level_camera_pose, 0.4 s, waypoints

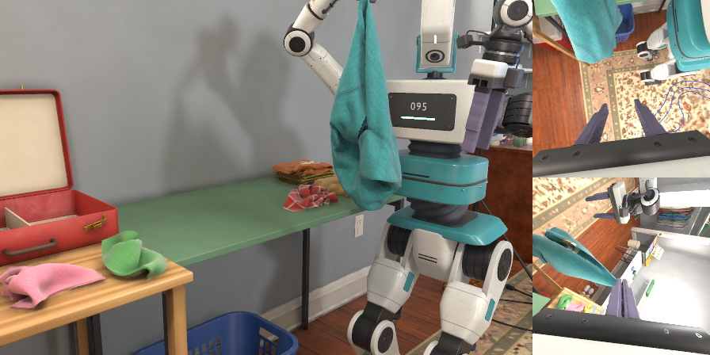R 235 -186 1105, -14 53 -84, 5 -84 -54, 2. L 429 128 946, -12 98 12, 72 1 69, 61. Base. Camera 421, 0 20 98, 100 0 0
R559453526486553416505416446002 L607532487488598512572501569061 B500500500

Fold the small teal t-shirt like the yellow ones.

R558454526486553416505416446000 L607532486488599512572500569061 B562500500
